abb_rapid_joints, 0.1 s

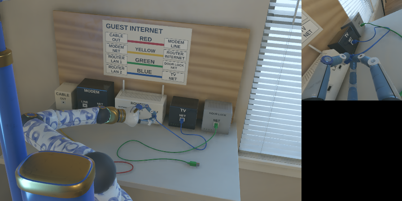R joints -65 89 -75 102 3 18 -110, 641 -75 94, 54 -81 -24, -47 -5 -88, 6, tips 0 -15 146, 5 7 144, -5 8 143. Torso joints 505. Base. Camera -609 -237 848, 87 12 -47, 16 -99 4
MoveAbsJ [-64.6,89.3,-75.0,102.1,2.5,17.9,-110.1], vmax, fine, tool0;
g_MoveTo 5.6;
Set_thumb [0.0,-14.5,146.3];
Set_index [5.5,6.9,143.8];
Set_middle [-4.9,7.7,142.9];
Set_torso [505.1];
Set_base [0.0,0.0,0.0];

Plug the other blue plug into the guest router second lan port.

MoveAbsJ [-60.8,98.7,-78.0,87.9,1.6,33.7,-106.2], vmax, fine, tool0;
g_MoveTo 20.5;
Set_thumb [0.0,12.3,130.0];
Set_index [-19.3,-10.9,120.9];
Set_middle [18.1,-10.3,121.9];
Set_base [0.2,0.0,0.0];
